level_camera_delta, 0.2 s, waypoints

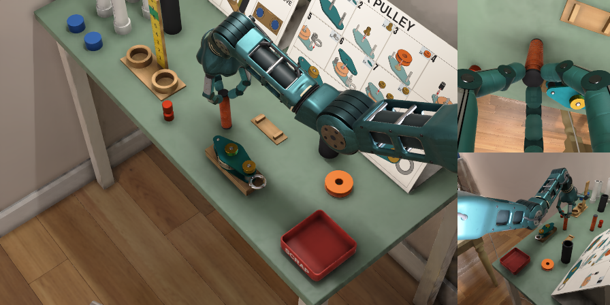R -48 1205 1071, 0 100 1, 42 1 -91, 18, tips 0 -19 151, 15 9 151, -14 8 151. Base. Camera 1316, -2 80 60, 100 3 0

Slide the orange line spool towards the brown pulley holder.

R503504497499500499485t500507498i493492496m505495498 B500500500
